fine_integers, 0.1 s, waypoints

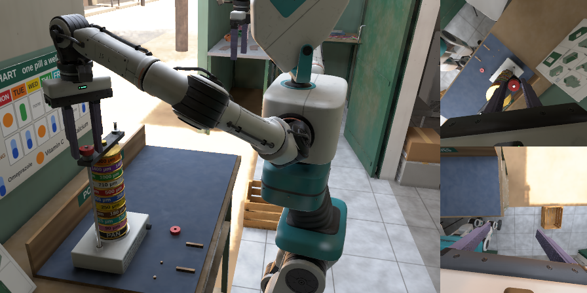R 373 -414 1279, 0 0 -100, 0 -100 0, 128. L 464 450 1214, 0 -1 -100, 51 86 0, 42. Base. Camera -65 1078 1596, 29 -86 -43, -94 -33 3
37292,-41429,127900,31415,-3,6,12800,46367,45019,121378,8273,30295,-77,4168,0,0,0

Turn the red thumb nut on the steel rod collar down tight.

37281,-41450,127923,31414,-6,6,12800,46404,44988,121481,5024,31000,-53,4168,-54,2,0
